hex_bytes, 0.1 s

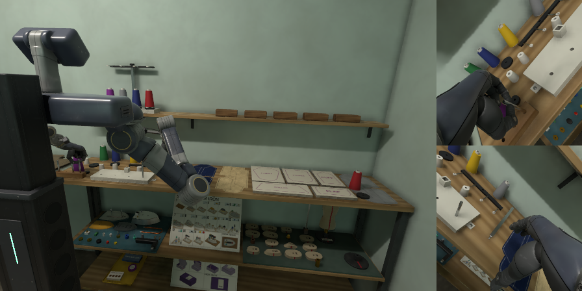R -237 364 1039, -1 100 9, -10 -9 99, 96, tips 15 -12 123, 21 106 124, 4 106 125, -13 107 122, -28 104 102. L -741 441 1143, 3 100 7, -44 7 -89, 0, tips 18 -35 106, 19 -53 108, 7 -43 64, -10 -40 58, -21 -39 54. Base. Camera 522, 1 27 96, 100 -3 0

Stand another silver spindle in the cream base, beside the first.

8008008008008008000008008008008008008008008008008008008008008008008487D677580C7FC81CFF6800800800800800800800800800800800800800800800800800800
